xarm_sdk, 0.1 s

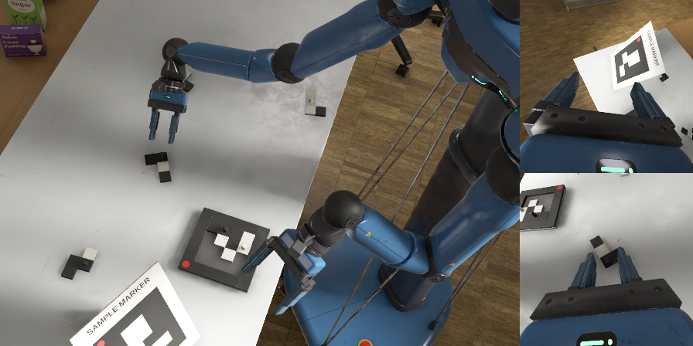R 550 -412 72, 41 65 -64, 85 -53 0, 40. L 514 163 331, 74 20 -64, 26 -97 0, 94. Base. Camera 823 633 1662, -25 -46 -85, -93 37 8
right.set_servo_cartesian([550.2, -412.0, 71.5, 179.7, -50.3, 58.0])
right.set_gripper_position(360)
left.set_servo_cartesian([514.0, 163.4, 331.5, 180.0, -49.9, 15.0])
left.set_gripper_position(850)
base.move(0.0, 0.0, 0.0)

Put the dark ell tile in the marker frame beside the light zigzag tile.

right.set_servo_cartesian([550.3, -411.5, 71.5, 179.7, -49.9, 58.0])
left.set_servo_cartesian([513.8, 163.4, 331.6, 180.0, -49.9, 15.1])
base.move(-0.1, 0.1, 0.0)
